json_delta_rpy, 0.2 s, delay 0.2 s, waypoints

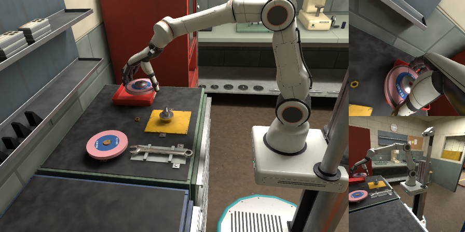R 691 -129 92, 0 2 -100, 97 -25 -1, 136, tips 21 -9 177, 30 157 172, 6 157 174, -18 151 172, -40 148 145. Base. Camera 339 896 667, 16 -80 -57, -98 -16 -5

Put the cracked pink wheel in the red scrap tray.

{"arm": {"position": {"x": 46.0, "y": -44.7, "z": -15.1}, "rotation": {"roll": -0.6, "pitch": -0.6, "yaw": -14.8}, "grip": 0.95, "thumb": {"thumb_x": -0.6, "thumb_y": 28.7, "thumb_z": 4.0}, "index": {"index_x": -0.9, "index_y": -16.1, "index_z": 4.8}, "middle": {"middle_x": 0.2, "middle_y": -10.0, "middle_z": 1.6}, "ring": {"ring_x": 0.2, "ring_y": -2.6, "ring_z": 0.8}, "little": {"little_x": -0.3, "little_y": 1.9, "little_z": -0.8}}, "base": {"forward": 0.3, "left": -0.3, "turn_left": 0.0}}
